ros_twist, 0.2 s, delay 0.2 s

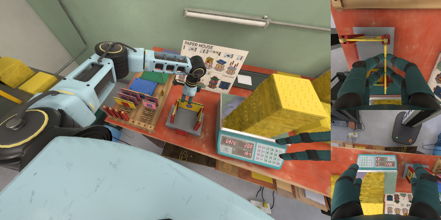R 302 -282 1195, 0 0 -100, -21 98 0, 112, tips 19 -66 131, 19 66 131, -19 66 131, -19 -66 131. L 495 73 962, -3 0 -100, 99 11 -3, 0, tips 19 6 130, 19 -8 131, -19 -8 131, -19 6 131. Base. Head 25 60. Camera 114 27 1481, 45 21 -87, 43 -91 0

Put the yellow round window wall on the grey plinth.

right_twist: {linear: {x: 0.000, y: 0.000, z: 0.000}, angular: {x: 0.00, y: 0.00, z: 0.00}}
right_gripper: {position: 0.112}
right_thumb: {thumb_x: 0.000, thumb_y: 0.000, thumb_z: 0.000}
right_index: {index_x: 0.000, index_y: 0.000, index_z: 0.000}
right_middle: {middle_x: 0.000, middle_y: 0.000, middle_z: 0.000}
right_ring: {ring_x: 0.000, ring_y: 0.000, ring_z: 0.000}
left_twist: {linear: {x: -0.003, y: 0.001, z: -0.030}, angular: {x: 0.00, y: 0.00, z: 0.00}}
left_gripper: {position: 0.000}
left_thumb: {thumb_x: 0.000, thumb_y: 0.000, thumb_z: 0.000}
left_index: {index_x: 0.000, index_y: 0.000, index_z: 0.000}
left_middle: {middle_x: 0.000, middle_y: 0.000, middle_z: 0.000}
left_ring: {ring_x: 0.000, ring_y: 0.000, ring_z: 0.000}
cmd_vel: {linear: {x: 0.000, y: 0.000}, angular: {z: 0.00}}
head: {pan: 0.00, tilt: 0.00}
